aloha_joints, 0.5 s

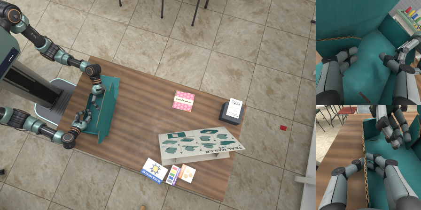R joints 23 -5 70 53 -100 -2, 500 -2 41, -17 83 -54, 98 20 -1, 0, tips 0 -13 144, 12 0 144, -12 1 145. L joints 7 -1 93 46 -66 58, 574 73 43, 50 -67 -54, -56 -73 40, 49, tips 0 34 145, 12 -32 146, -12 -33 147. Torso joints 710. Base. Camera 1028 -62 1327, -11 22 -97, 90 43 -1
[0.127, -0.022, 1.616, 0.807, -1.156, 1.018, 0.39, 0.000, 0.034, 0.145, 0.012, -0.032, 0.146, -0.012, -0.033, 0.147, 0.408, -0.093, 1.218, 0.920, -1.748, -0.031, 0.00, 0.000, -0.013, 0.144, 0.012, 0.000, 0.144, -0.012, 0.001, 0.145, 0.710, 0.000, 0.000, 0.000]

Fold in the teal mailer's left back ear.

[-0.001, 0.076, 1.768, 0.880, -1.108, 1.019, 0.39, 0.000, 0.034, 0.145, 0.012, -0.033, 0.146, -0.012, -0.033, 0.146, 0.415, -0.079, 1.160, 0.962, -1.732, -0.061, 0.00, 0.000, 0.014, 0.128, 0.012, -0.018, 0.133, -0.012, -0.021, 0.131, 0.709, 0.000, 0.000, -0.001]
